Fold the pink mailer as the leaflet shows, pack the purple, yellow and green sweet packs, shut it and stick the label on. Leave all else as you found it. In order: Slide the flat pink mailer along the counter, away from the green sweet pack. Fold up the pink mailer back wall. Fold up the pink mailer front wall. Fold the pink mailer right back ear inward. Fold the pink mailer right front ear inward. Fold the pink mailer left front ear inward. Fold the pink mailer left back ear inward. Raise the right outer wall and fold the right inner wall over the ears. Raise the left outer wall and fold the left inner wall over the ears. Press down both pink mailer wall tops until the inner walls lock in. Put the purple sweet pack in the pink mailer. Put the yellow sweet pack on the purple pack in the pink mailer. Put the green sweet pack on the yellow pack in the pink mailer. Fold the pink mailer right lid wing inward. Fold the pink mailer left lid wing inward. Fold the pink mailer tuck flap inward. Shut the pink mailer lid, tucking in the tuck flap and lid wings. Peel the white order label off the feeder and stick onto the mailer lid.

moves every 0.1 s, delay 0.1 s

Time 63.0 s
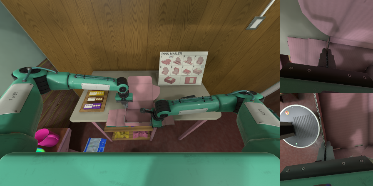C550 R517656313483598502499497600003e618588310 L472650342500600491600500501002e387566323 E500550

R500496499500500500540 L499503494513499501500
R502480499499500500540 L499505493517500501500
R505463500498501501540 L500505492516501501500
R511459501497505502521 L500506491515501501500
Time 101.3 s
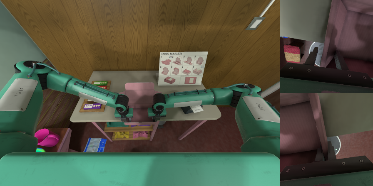C550 R525659321501600495600499502008e614582315 L473658319500600496600500503048e391561325 E500550

Le499499500
hold
hold
hold
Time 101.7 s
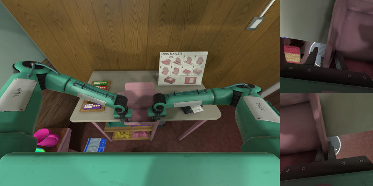C550 R525659321501600495600499502008e614582315 L472659318500600496600500503048e390561325 E500550

L500500499500500501460
L500500499499500502460
L500500500500500502463
L497500500500499502500
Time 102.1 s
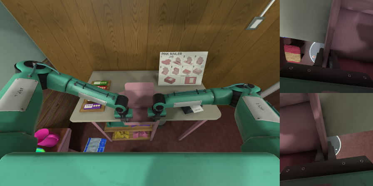C550 R525659321501600495600499502008e614582316 L472659318499600496600501503011e391561325 E500550

hold
hold
hold
B504500500
B513500500
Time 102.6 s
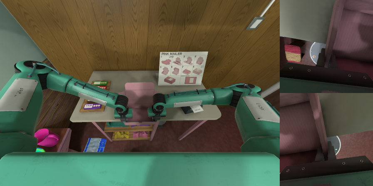C550 R525659321501600495600499502008e614582315 L472659318499600496600501503009e391561325 E500550

B524500500
L500500503500500501500 B528500500
B521500500
hold
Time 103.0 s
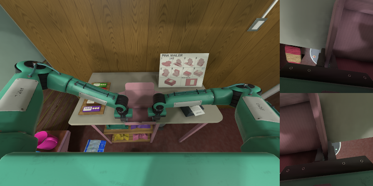C550 R525659322501600495600499502008e614582316 L472659319499600495600501503009e391561326 E500550

hold
hold
hold
hold
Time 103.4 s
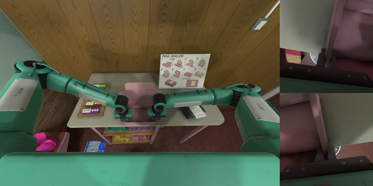C550 R525659321501600495600499502008e614582316 L472659318499600496600501503009e391561326 E500550

L499500502
hold
hold
R500500504493500500506 L499500504493500500506
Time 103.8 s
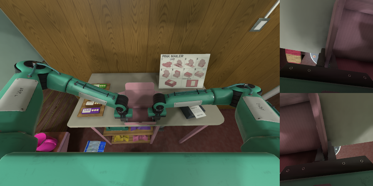C550 R525659321501600495600499502008e614582315 L472659318499600495600501503009e391561325 E500550

R499500508485501499500 L499500509485500500500
R499501511479501499500 L498502512480501500500
R499501512479500499506 L498501513479500500500
R499499511480500499500 L498500512480500500500
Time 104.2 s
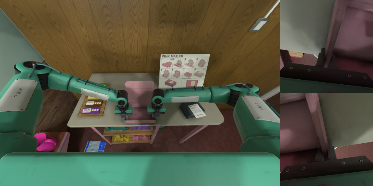C550 R525659324501598478600499501009e612583317 L472659322499598479600501502009e391562326 E500550

R500499510482500499500 L499500511481500500500
R500500505485500499500 L499501506484500500500
R500502501487499500500 L499503501487500500500
R500504498489499500500 L499505499490500500500e510511503
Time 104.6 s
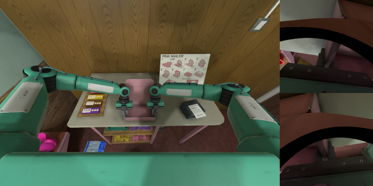C550 R525659328501588452600499501009e606586319 L472659326500588452600501501009e394568326 E500550

R500507498490500500500e488507504 L499508498490500500500
R500509498489500499500 L499511498489500500500
R500511498488500499500 L499513498488500500506
L499513498488500500500
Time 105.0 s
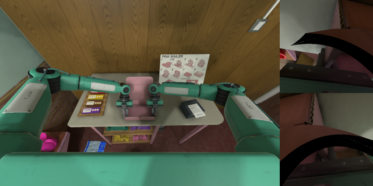C550 R525660330501584446600499501009e604586322 L472659328500585447600501501009e395569329 E500550

hold
hold
hold
R500511499
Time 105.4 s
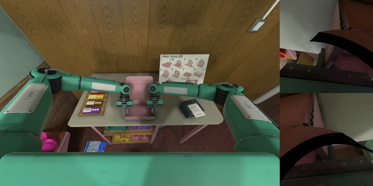C550 R525660331501584445600499501009e603587323 L472660329500584446600501501009e396570330 E500550

hold
hold
hold
R500511499
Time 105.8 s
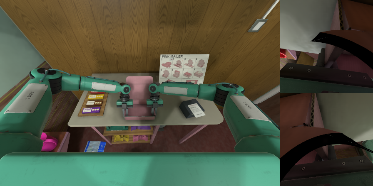C550 R525660331501584445600499501009e603587323 L472659328500584446600501501009e396570330 E500550

hold
hold
R500511499491500500540 L499512499490500500540
R500511499491500500540 L499512499490500500540
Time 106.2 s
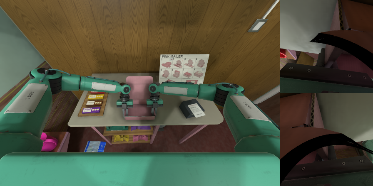C550 R525660330501584445600499501009e603587323 L472659328500584446600501501009e396570330 E500550

R500511499490500499539 L499512499490500500539
L498512499489500501500
hold
R501511499491499499500
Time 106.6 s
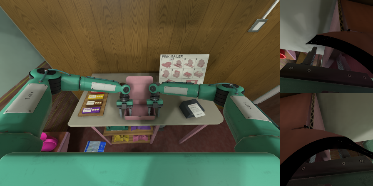C550 R524659331500583445600500500056e603587323 L472660329501584446600500501056e395570329 E500550

hold
hold
hold
hold
R501508500494499499500 L498509499493500501500
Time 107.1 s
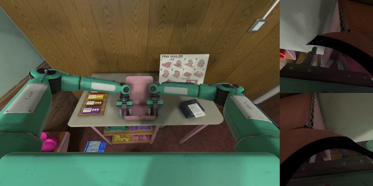C550 R524660330500584445600500500056e603587323 L472660328501584446600500502056e395570329 E500550

R501502501501499500500 L498502500501500501500
R501493502508499501500 L498493501507501500500
R500484502512498502500 L499482501512502499500
R500475501515497502500 L501472500515504498500e491472498
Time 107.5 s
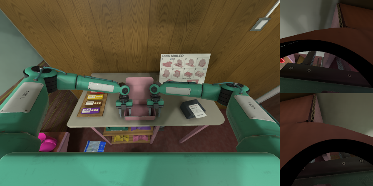C550 R525658329500589454600501501056e606585318 L472658326501589455600500501056e393567325 E500550

R500472501516494502500 L500469501516507498500e493471498
R500471504516492503500 L501470505516509497500e494472497
R500473506515490503500 L501472507515511497500
R500475506513488503500 L500475507513513498500
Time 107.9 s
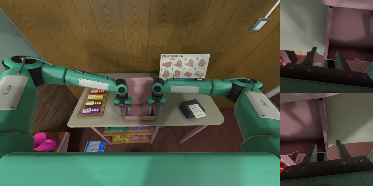C550 R525645332500598478599503513056e612575318 L472645330501598480599497488056e388552324 E500550

R500478504511485503500 L500478504511516498500
R501481503509484503500 L497481503509517498500
R502483503508483503500e505486499 L492485502508518498500
R505485504507484504500 L482491503506519499500
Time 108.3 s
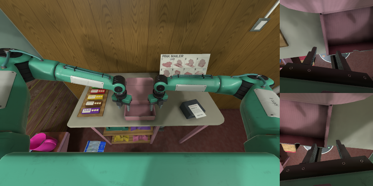C550 R525637333499600492593504535056e615569318 L470637331501600494593497464056e385546322 E500550

R510487506506484507500 L469498504503520500500
R516489509505485510500 L459503505502520500500e468498478
R520490510505486512500 L455506505501520500500e466499475
R521490509504486513500 L455506505501520500500e468501474
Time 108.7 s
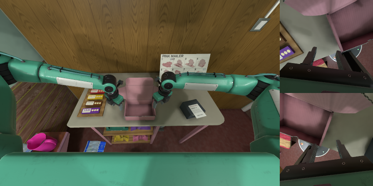C550 R530632337489599498584510553056e622567313 L458637333501600497581498442056e376545316 E500550

R521491509504486512500 L455506505501519500500e470503473
R521491510504486512500 L454506505501520500500e473502473
R520491510504486512500 L454506505500520501500
R519490510504486512500 L455506505501520501500
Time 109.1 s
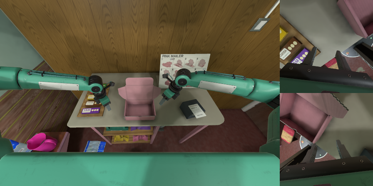C550 R539628341472596500569520570056e635566301 L439639336501600498562498421056e363545304 E500550

R517491512504486512500 L455507505501520500500
R513491514505486513500 L455506505501520500500
R509492517506486513500 L454506505501520501500e479514470
R505493519506487513500 L454506505501520501500e481511471
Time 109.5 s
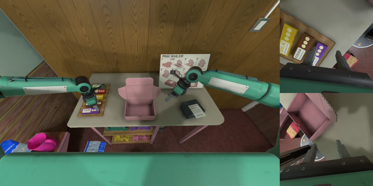C550 R545625347455590499549526583056e642567291 L421642339501600499537498407056e352547292 E500550

R501494521506487513500 L454506505500520500500
R499493523507487513500 L463504504500517500500
R499495523507487513500 L480502501
R499494523507488513500
